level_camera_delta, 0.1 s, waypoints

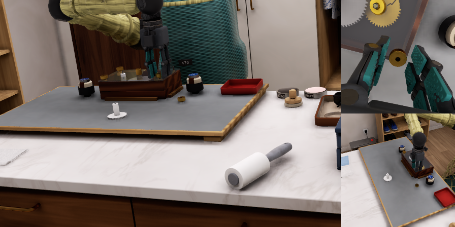R -92 416 1849, 0 100 0, 91 0 -42, 36. Camera 540, -4 29 96, 99 13 0

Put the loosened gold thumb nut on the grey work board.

R500500500499576499500
